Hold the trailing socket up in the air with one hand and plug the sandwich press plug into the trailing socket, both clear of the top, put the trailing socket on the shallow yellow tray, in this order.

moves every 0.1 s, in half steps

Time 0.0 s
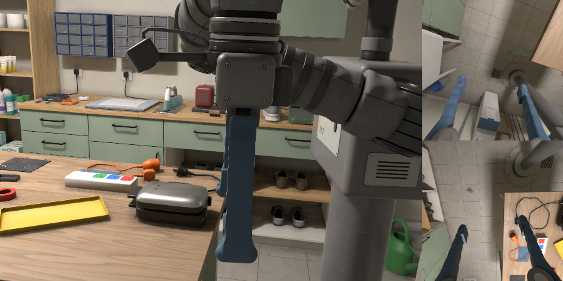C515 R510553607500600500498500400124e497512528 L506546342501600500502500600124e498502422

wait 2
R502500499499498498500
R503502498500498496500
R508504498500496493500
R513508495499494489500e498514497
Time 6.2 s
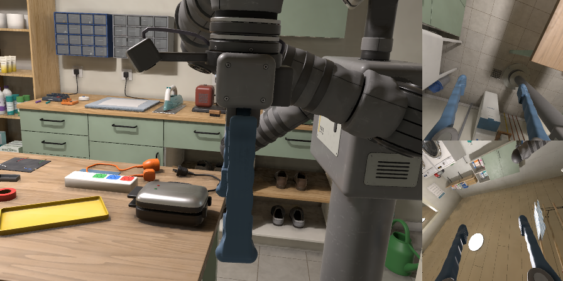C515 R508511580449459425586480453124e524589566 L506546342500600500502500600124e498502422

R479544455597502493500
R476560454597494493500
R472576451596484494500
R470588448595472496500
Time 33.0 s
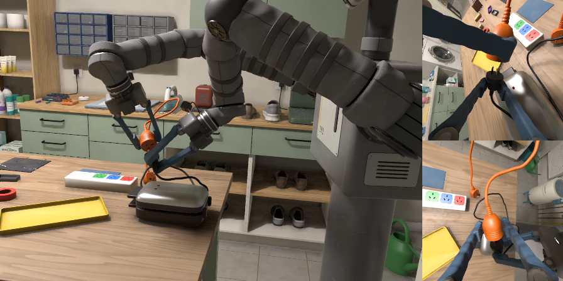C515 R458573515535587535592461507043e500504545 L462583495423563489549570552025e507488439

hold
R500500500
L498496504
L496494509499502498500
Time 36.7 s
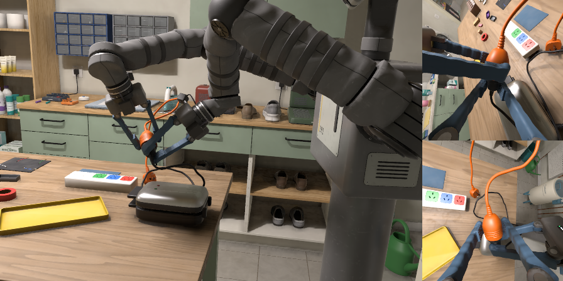C515 R458573515535587535592461507043e499504544 L459579503423563489551570550025e509488443

Le497506499
hold
L499498503
hold
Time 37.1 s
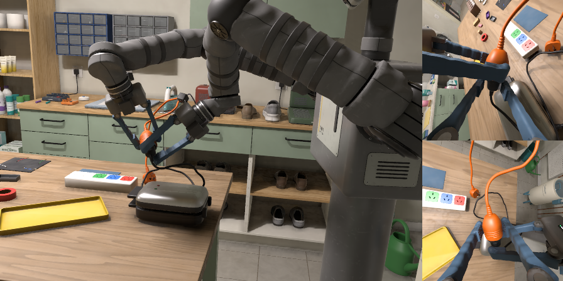C515 R458573515535587535592460507043e499504544 L459579503423563489551570550054e509488443

hold
L500500500
L507494500
L517486502
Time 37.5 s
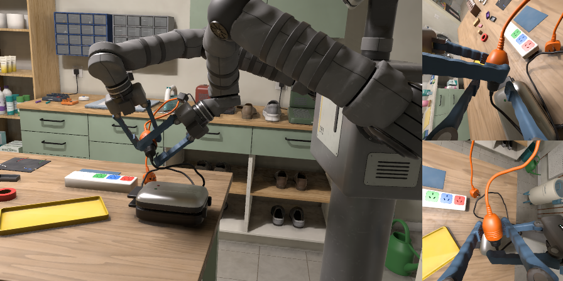C515 R458573515535587535592460507043e499504544 L459579503423563489551570550062e509488443

L538470506
L558458508
R494502497498498504500 L579448510
R483506494492496507500 L592444507500498500500
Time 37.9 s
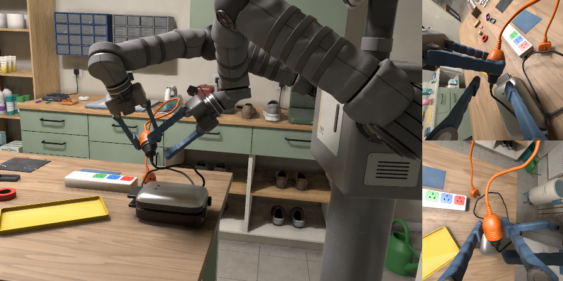C515 R458574515534587535592461508043e499504544 L468573504423563489551570550062e512483444

R467512487484492512500 L595448508e538454510
R451518479477486516500 L587454508
R441524474470482520500 L567466505
R435526471467480523500 L548478503
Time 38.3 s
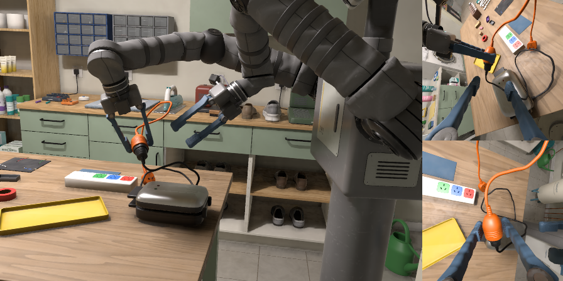C515 R451576512526593527593469518043e499507547 L482565506423563489551570550062e519475446

R431528468466478524500 L528488500
R428528467467478526500
R428528467466478524500
R428526467464478525500
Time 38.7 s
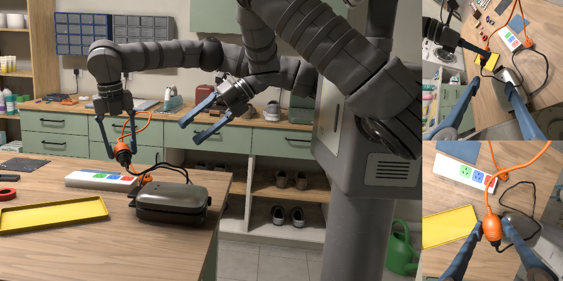C515 R440581507511599511593486534043e498513551 L486563506423563489551570550062e520474446

R429526469464478525500
R429526469465478527500
R429526469465478527500
R429526469466480524500
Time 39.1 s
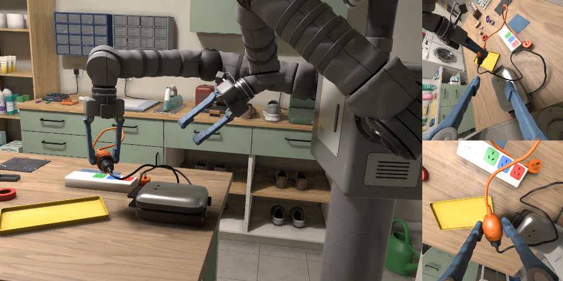C515 R428585502497600491588507547043e498521556 L486563506423563489551570550062e520474446

R434534469469480522500
R437546471474484519500
R446564473481488515500
R451578479
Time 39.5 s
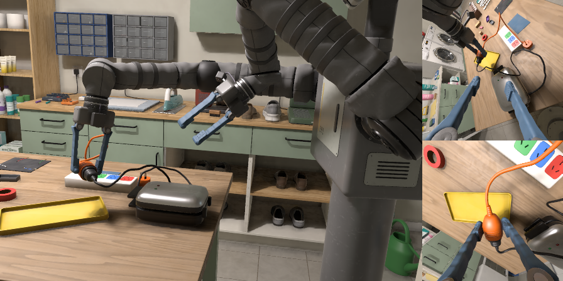C515 R417593497488596475582524553043e497530555 L486563506423563489551570550062e520474446

R460586482494498506500
R469586486
R478578490499500503500
R485566495
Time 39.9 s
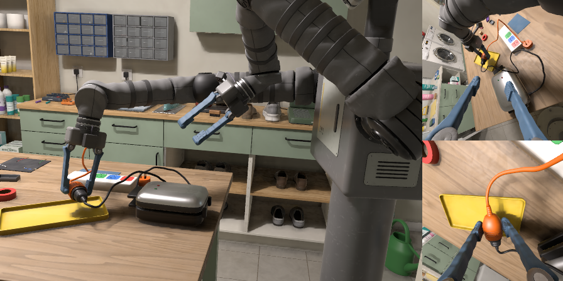C515 R412606495487595472581527553043e496539546 L486563506424563489551570550062e520474446

R494550497
R497534499
R499522498
R499512498
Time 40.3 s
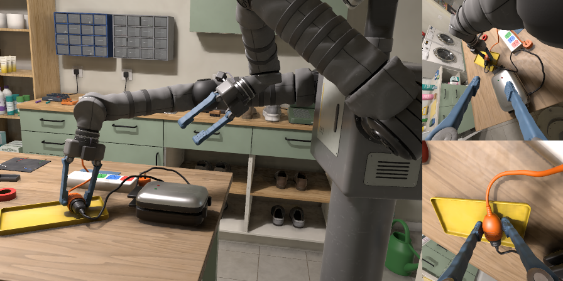C515 R411614494486595473580527553043e496542544 L486563506423563489551570550062e520474446

hold
hold
R500504500500500500510
hold
hold
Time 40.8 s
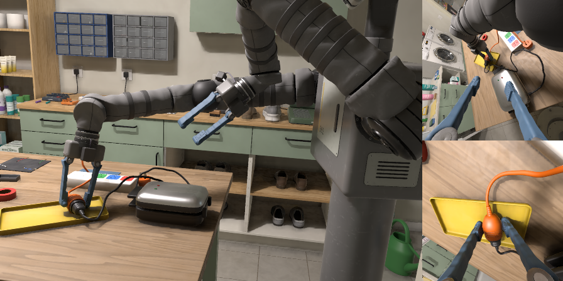C515 R411614494486595473580527553046e496543543 L486563506423563489551570550062e520474446

hold
hold
hold
R500498500
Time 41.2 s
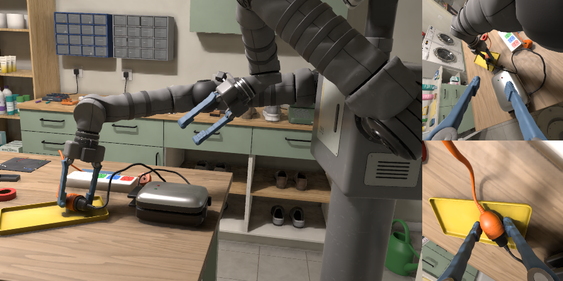C515 R411614494486595473580527553054e496543543 L486563506423563489551570550062e520474446

R501494502
R502484503
R502464508
R504440511500500500531
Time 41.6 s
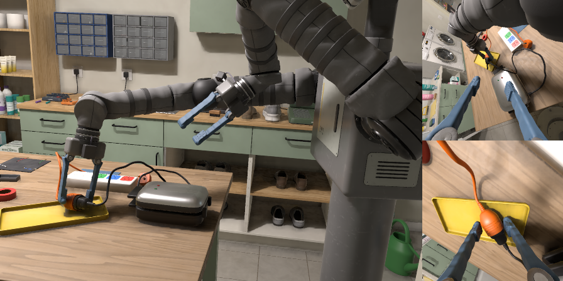C515 R411611495486595473580527553054e496542545 L486563506424563489551570550062e520474446

R506414515
R509396516
R509384516
R509386516
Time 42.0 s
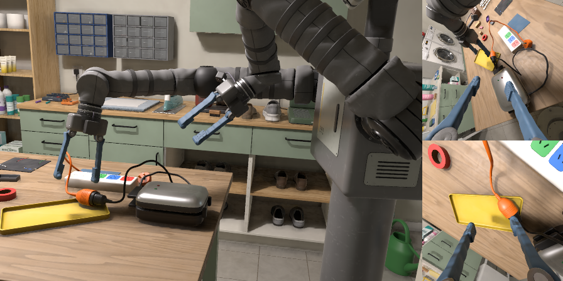C515 R412594497486595473580527553085e497533551 L486563506423563489551570550062e520474446

R507408512
R505434509
R503464505
hold
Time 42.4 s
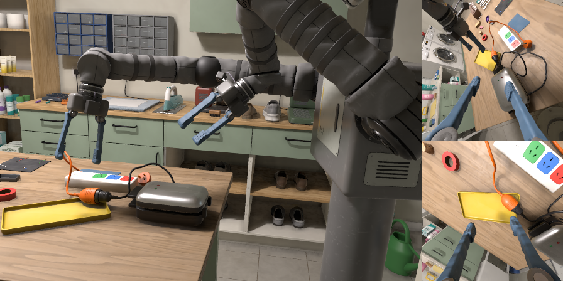C515 R413583499486595473580527553085e497526553 L486563506424563489551570550062e520474446

hold
hold
hold
hold
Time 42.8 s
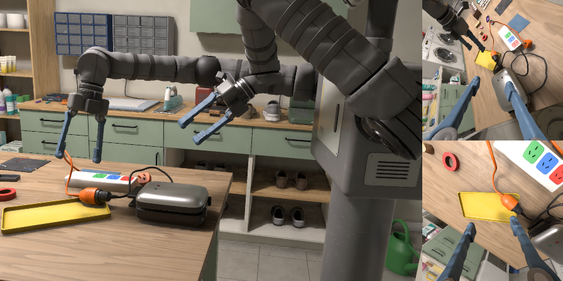C515 R413583499486595473580527553085e497525553 L486563506423563489551570550062e520474446

hold
hold
hold
hold
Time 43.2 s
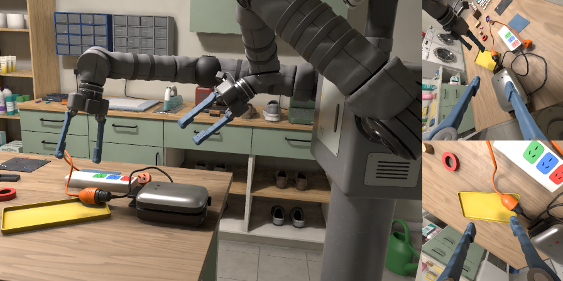C515 R413583499486595473580527553085e497525553 L486563506423563489551570550062e520474446

hold
hold
hold
hold
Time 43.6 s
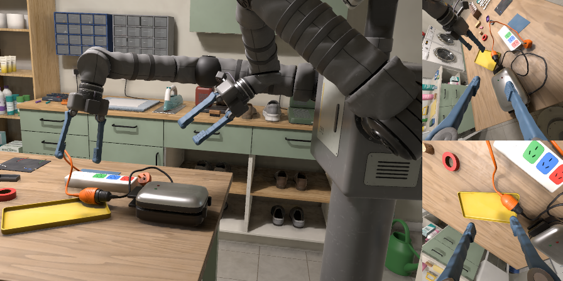C515 R413583499486595473580527553085e497525553 L486563506423563489551570550062e520474446

done
